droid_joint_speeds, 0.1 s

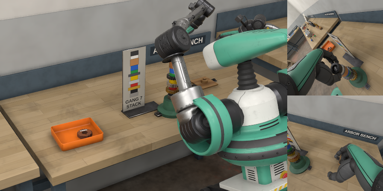R joints 142 82 -93 117 -77 65 -133, 540 -236 222, 0 49 -87, 100 1 0, 32, tips 15 14 124, 15 79 125, 7 43 74, -10 40 66, -22 39 60. L joints 158 -2 -110 67 109 -115 123, 550 -3 272, 1 0 -100, -36 -93 0, 31, tips 15 -23 124, 24 -69 126, 6 -70 125, -10 -40 64, -21 -39 57. Torso joints 77. Base. Camera -769 1017 957, 74 -49 -47, -54 -84 2

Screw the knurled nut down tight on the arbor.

[0.00, 0.00, 0.00, 0.00, 0.00, 0.00, 0.00, 0.66, 0.000, 0.000, 0.000, 0.000, 0.000, 0.000, 0.000, 0.000, 0.000, 0.000, 0.000, 0.000, 0.000, 0.000, 0.000, 0.07, 0.40, 0.21, 0.64, -0.34, 0.46, -0.66, 0.83, 0.000, 0.000, 0.000, 0.000, 0.000, 0.000, 0.000, 0.000, 0.000, 0.000, 0.000, -0.013, 0.007, -0.001, -0.023, 0.000, 0.000, 0.000, 0.00]
